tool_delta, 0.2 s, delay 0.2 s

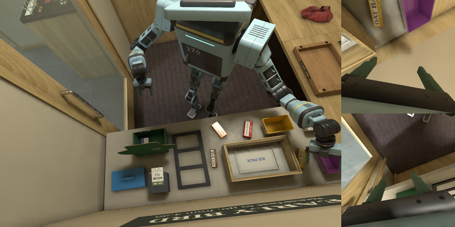R -308 1038 601, -3 97 -25, 100 0 -10, 68. L 623 986 109, 18 73 -66, 81 -49 -33, 110. Base. Camera 1182, -12 91 39, 99 13 0

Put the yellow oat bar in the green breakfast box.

R500500500 L536474515521503484500
